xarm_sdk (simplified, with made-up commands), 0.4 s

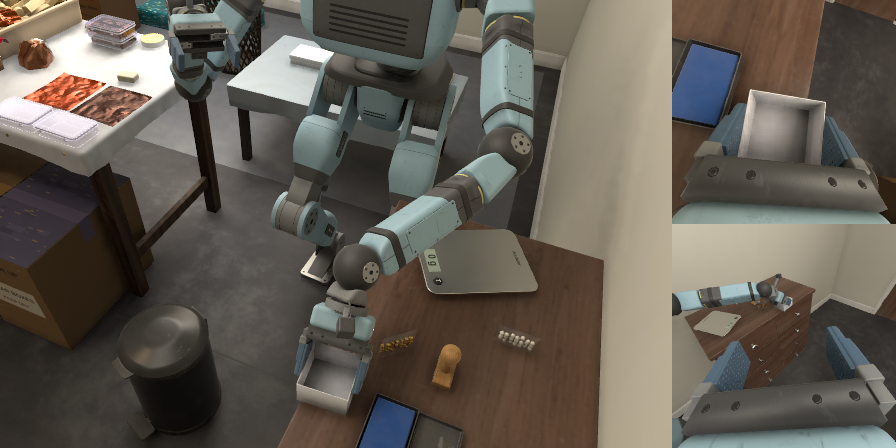R 533 -181 316, 67 71 -22, 74 -66 10, 94. L 901 233 42, 72 6 -69, 8 -100 0, 83. Camera 1297 368 771, -68 -24 -69, -38 92 5
right.set_servo_cartesian([533.4, -181.2, 315.5, 155.4, -75.8, 72.0])
right.set_gripper_position(850)
left.set_servo_cartesian([901.4, 232.9, 41.8, -179.8, -46.2, 4.4])
left.set_gripper_position(748)

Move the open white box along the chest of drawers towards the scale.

right.set_servo_cartesian([533.5, -181.3, 315.5, 155.4, -75.8, 72.1])
left.set_servo_cartesian([901.3, 232.9, 49.8, -179.9, -46.1, 4.3])
left.set_gripper_position(721)
